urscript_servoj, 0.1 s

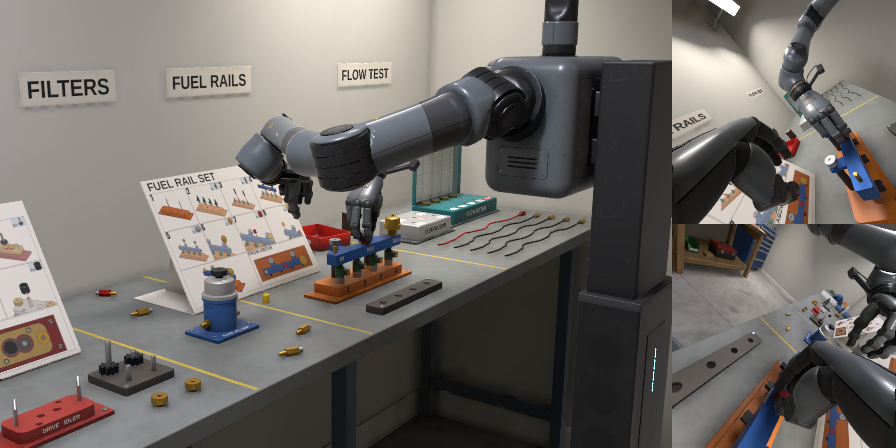R joints 81 52 -92 107 114 -40 -46, 481 1 123, 0 0 -100, -19 98 0, 9, tips 14 34 122, 24 56 124, 6 62 123, -13 40 60. L joints 27 72 -31 110 123 -43 -55, 548 160 207, 16 -43 -89, -30 84 -46, 33, tips 17 -22 123, 26 -71 125, 6 -71 125, -13 -40 67. Torso joints 754. Base. Camera -581 1487 544, 60 -77 -21, -79 -61 0
servoj([1.4106, 0.9045, -1.5979, 1.8688, 1.9840, -0.6899, -0.7970]) # right
rq_move(231) # right
set_thumb([0.014, 0.034, 0.122]) # right
set_index([0.024, 0.056, 0.124]) # right
set_middle([0.006, 0.062, 0.123]) # right
set_ring([-0.013, 0.040, 0.060]) # right
servoj([0.4786, 1.2505, -0.5325, 1.9184, 2.1430, -0.7474, -0.9673]) # left
rq_move(167) # left
set_thumb([0.017, -0.022, 0.123]) # left
set_index([0.026, -0.071, 0.125]) # left
set_middle([0.006, -0.071, 0.125]) # left
set_ring([-0.013, -0.040, 0.067]) # left
set_torso([0.754])
set_base([0.000, 0.000, 0.0000])

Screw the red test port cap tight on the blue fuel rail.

servoj([1.4813, 0.9334, -1.7157, 1.9474, 1.8413, -0.5223, -0.5051]) # right
rq_move(255) # right
set_thumb([0.022, 0.067, 0.107]) # right
set_index([0.023, 0.040, 0.117]) # right
set_middle([0.006, 0.046, 0.116]) # right
set_ring([-0.013, 0.040, 0.059]) # right
servoj([0.4796, 1.2459, -0.5346, 1.9122, 2.1419, -0.7494, -0.9705]) # left
rq_move(166) # left
set_thumb([0.017, -0.021, 0.124]) # left
set_middle([0.006, -0.072, 0.124]) # left
set_ring([-0.013, -0.040, 0.066]) # left
set_torso([0.755])
set_base([0.000, 0.000, -0.0001])
